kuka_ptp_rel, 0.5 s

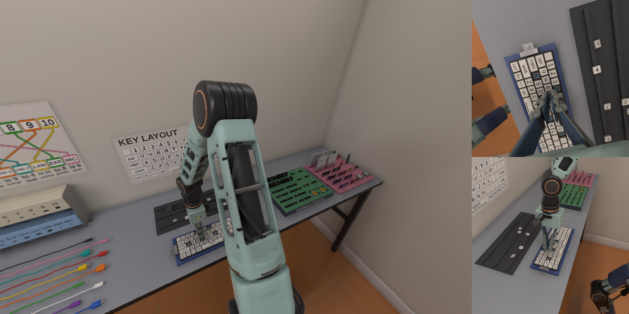R joints 20 36 17 119 -21 28 -69, 444 -46 37, 0 0 -100, 99 -16 0, 6. Torso joints 361. Camera -10 85 716, 68 -47 -56, -57 -82 0

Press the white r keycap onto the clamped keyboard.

PTP_REL {A1 1.10, A2 -2.50, A3 0.52, A4 -2.06, A5 3.50, A6 4.14, A7 2.39}
GRIP(25.2)
